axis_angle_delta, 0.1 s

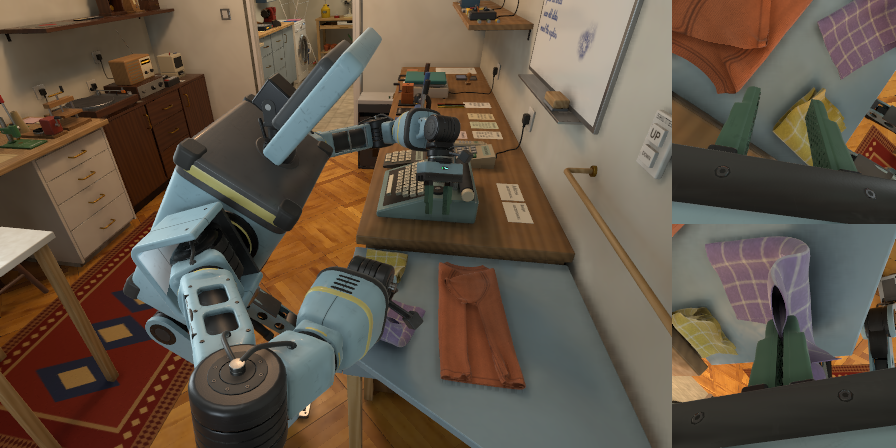R 382 -144 838, 7 46 -89, -26 -85 -46, 2. L 498 166 929, 3 -50 -86, -88 -43 22, 40. Base. Camera 424 -732 1459, -18 82 -55, 98 19 -4

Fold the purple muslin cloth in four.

right position: 0.4 1.0 0.5; rotation: -0.91 0.41 0.00 6.0; gripper: 0.0
left position: 0.0 0.0 0.0
base: 0.0 0.0 0.0
